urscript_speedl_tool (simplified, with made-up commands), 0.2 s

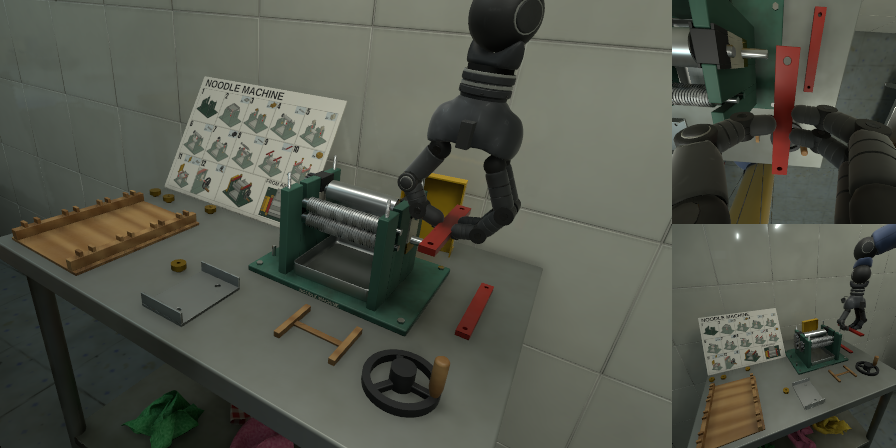R 173 229 510, -4 100 2, 86 4 -51, 15, tips 0 -21 158, 15 17 159, -15 17 159. Camera 1193, 4 42 91, 100 -8 0

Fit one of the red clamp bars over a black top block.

speedl(in_tool([0.106, -0.188, -0.144, 0.02, 0.04, 0.00]), a=5)
rq_move(253)
set_thumb([0.000, 0.000, 0.000])
set_index([0.000, 0.000, 0.000])
set_middle([0.000, 0.000, 0.000])
